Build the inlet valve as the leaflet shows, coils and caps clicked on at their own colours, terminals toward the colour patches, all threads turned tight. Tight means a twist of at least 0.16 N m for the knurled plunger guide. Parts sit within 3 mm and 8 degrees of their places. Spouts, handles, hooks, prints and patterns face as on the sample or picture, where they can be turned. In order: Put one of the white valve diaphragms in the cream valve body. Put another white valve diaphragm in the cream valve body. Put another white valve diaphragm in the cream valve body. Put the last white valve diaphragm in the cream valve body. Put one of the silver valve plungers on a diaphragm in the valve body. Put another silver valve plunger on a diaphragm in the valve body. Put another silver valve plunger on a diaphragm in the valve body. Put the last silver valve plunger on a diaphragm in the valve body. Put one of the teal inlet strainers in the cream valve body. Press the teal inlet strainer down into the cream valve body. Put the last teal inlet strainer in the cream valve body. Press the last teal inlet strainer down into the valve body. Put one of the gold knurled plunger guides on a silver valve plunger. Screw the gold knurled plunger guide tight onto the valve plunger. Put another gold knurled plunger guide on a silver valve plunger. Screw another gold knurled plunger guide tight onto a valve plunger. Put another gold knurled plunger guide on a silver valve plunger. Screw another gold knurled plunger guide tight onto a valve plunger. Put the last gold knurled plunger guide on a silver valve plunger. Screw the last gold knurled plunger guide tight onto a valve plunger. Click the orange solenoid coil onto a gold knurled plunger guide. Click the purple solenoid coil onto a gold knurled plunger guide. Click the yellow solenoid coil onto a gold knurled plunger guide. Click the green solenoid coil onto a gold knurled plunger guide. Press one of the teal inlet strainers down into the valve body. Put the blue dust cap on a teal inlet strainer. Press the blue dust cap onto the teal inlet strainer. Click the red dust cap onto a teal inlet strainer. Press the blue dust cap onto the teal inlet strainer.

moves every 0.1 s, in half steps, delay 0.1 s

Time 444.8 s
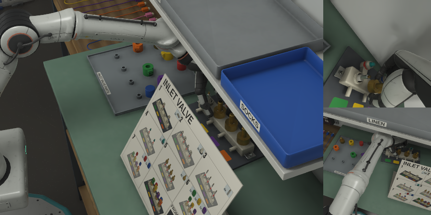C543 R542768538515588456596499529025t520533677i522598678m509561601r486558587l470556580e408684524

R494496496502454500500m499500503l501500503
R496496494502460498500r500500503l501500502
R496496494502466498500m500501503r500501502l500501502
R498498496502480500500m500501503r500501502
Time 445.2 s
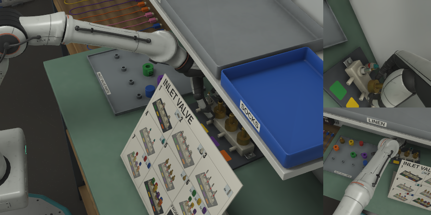C543 R542767538528588462582499558025t521534677i521599678m509561603r486556592l470555584e403680518

R500498496504492500500m500501503
hold
Rm500501502
R498500498t501503500i500498500
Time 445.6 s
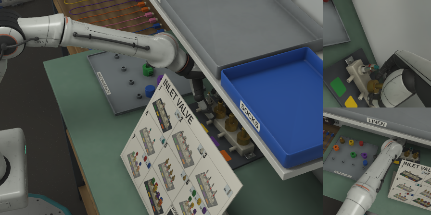C543 R542767538531589465577498563025t521534677i521599678m509561605r486557594l470556585e402679517

Rt501505500i500495500m500501501
Rt500505500i500495500
Rt500501500i500495500
R498500498500498500500t500499500i500495500
Ri500495500
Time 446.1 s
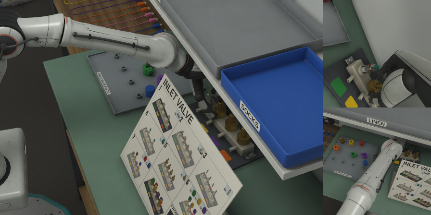C543 R542767538531589465578498563019t521537677i522594678m509562605r486557594l470556585e402679516

Rt500504499i500497499
R500500498500510502500t501511498i501490497m500500497r500500497l501500497
R500500500500526502500t501517496i502484495m500500495r500500496
R502500502500536500500t502518495i503482494r500500496l501501496
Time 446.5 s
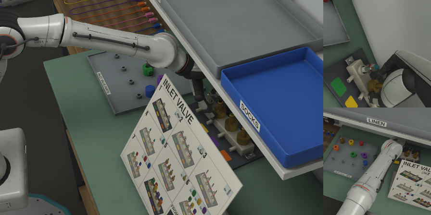C543 R542767538530589465579498562017t521538676i522592678m509563604r486557593l470556584e403679517

R502500502500542500500t503518496i503482495m500500495r500500496l501501496
R504498500500546500500m500500496r500500496
R504498498500544500500t506518496m500500496r500501496l500501497
R502498498498538498500t507519495m500500496r500501496l500501497
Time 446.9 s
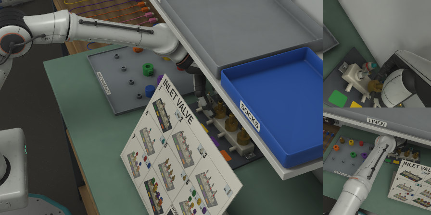C543 R542767539516590458595498532015t517539676i523589677m509562597r486557587l470557579e407683522

R500498496498528498500t508519495i501485496m500500496r500501496l500501497
R498498496498514500500t509519495m500500496r500501496l500501497
R498498496m500500496l500501497
Rt510519495m500501497r499502498
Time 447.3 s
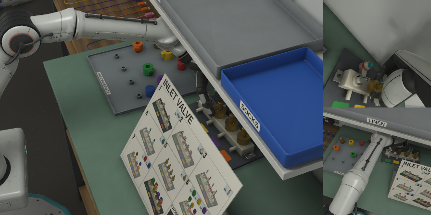C543 R543767539510589456599497517015t517539676i523589677m509563593r486558582l469558575e409684524

Ri501485496r499501499
Rt505509498i501493498
R498498496500500500500t499500500i501500500m500499501r501499501l500500501
Rt500499500i500501500
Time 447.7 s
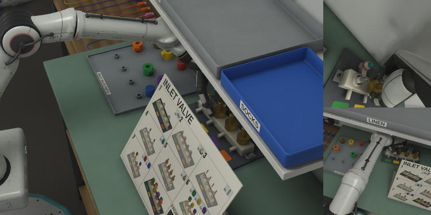C543 R543767538510589456598497517017t517538676i523590678m509563590r486559581l469559573e409684524

R496498496500498502500t500498500i500501500
Rt500498500i499501500m500500501
R498498498500498500500t500497500i500502500
R496496502498496500500t502492500i499509500m500499506r499499503l500499502
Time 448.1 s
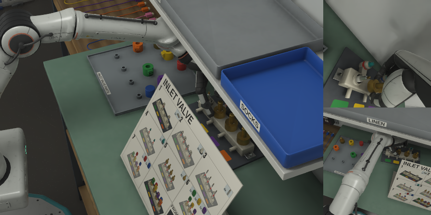C543 R542767538510589456598498518020t516536676i523593678m510562591r487558581l469559574e408684524

R488492507498494498500t503488500i499518500m500500509l501496505
R479490519494490498500t504488500m499500509r499499508l501498504
R469490529490484498500m499500507
R460492544488476497500m500500505r500499504l501500502
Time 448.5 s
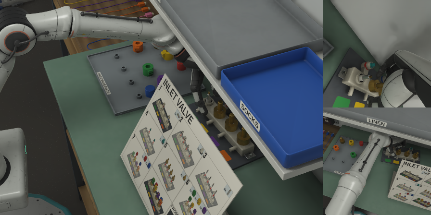C543 R540766541514587454597498525041t520523676i522611678m509562601r486557588l469556579e406682524

R451492556488472495500m500500503r500500503l500500502
R443492573486472495500r500500503l500500502
R442494585488472495500l501500502
R446496595490474496500r500500502l501500502
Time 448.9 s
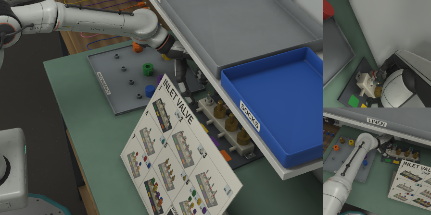C543 R530764555528581449590497544044t521521676i522611678m509562605r486557592l469556581e397678525

R451494600492480498500l501500503
R453494610496482498500
R457492614498484498500
R459492614500486500500
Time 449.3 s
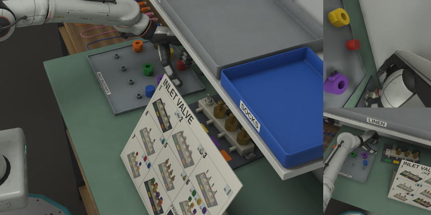C543 R520763578538578450581498558044t521521676i522611678m509562605r486557594l470556584e392676530

R461494614500486502500
R461492612500484500500
R461494614500482498500
R459494610500480498500
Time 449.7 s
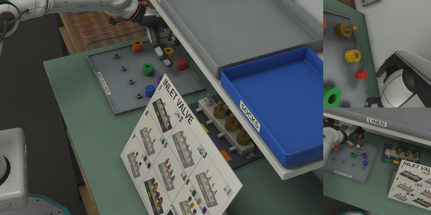C543 R512762604544577453574499567044t521521676i522611678m509562605r486557594l470556584e391679538

R457496604498476498500
R454496594498472496500
R452500588498470494500
R457500574498472494500
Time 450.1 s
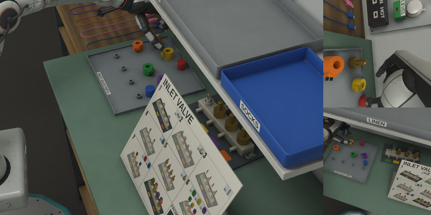C543 R503761627554574460561499580044t521521676i522611678m509562605r486557594l470556584e390682546

R463502558498474494500
R472502539500478494500
R481502523500484496500
R490502510500490498500
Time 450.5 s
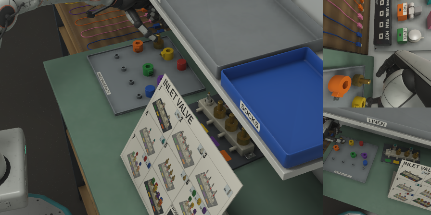C543 R496762640564571468546499589044t521521676i522612678m509562605r486557594l470556584e387682548

hold
R498496498
hold
hold
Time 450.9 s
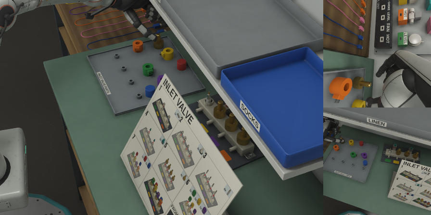C543 R496762641565570470543499590044t521521676i522611678m509562605r486557594l470556584e387682548

hold
hold
R500496496
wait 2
R498500498t500501500
R498510498t500507500i499494500
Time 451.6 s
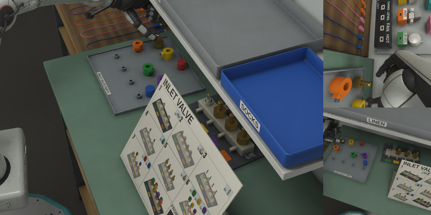C543 R496762641565570470543499590044t521521676i522611678m509562605r486557594l470556584e387682548

R496522500t500512500i499489500
R496534500t500501500i500498500
R496540500t501504500i501496500m500500499r500501499
R496538500t500501500i500497500m500500501r500501500
